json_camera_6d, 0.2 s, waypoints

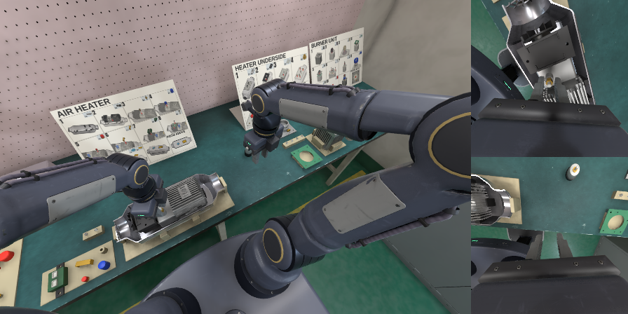R 79 -1 598, 0 60 80, 78 -50 37, 30. L -235 162 577, 0 60 80, -2 -80 60, 21. Base. Head -29 53. Camera 671, 0 -60 -80
{"right": {"position": [0.079, -0.001, 0.598], "rotation": [-0.623, -0.628, 0.466, 0.782, -0.500, 0.371], "gripper": 0.030}, "left": {"position": [-0.235, 0.162, 0.577], "rotation": [-1.000, 0.016, -0.013, -0.021, -0.803, 0.595], "gripper": 0.021}, "base": [0.000, 0.000, 0.000], "head": [-0.507, 0.930]}

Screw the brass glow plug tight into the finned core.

{"right": {"position": [0.079, -0.001, 0.599], "rotation": [-0.623, -0.630, 0.464, 0.783, -0.498, 0.374], "gripper": 0.030}, "left": {"position": [-0.234, 0.162, 0.577], "rotation": [-0.751, 0.531, -0.391, -0.660, -0.602, 0.450], "gripper": 0.021}, "base": [0.000, -0.001, 0.000], "head": [-0.507, 0.930]}
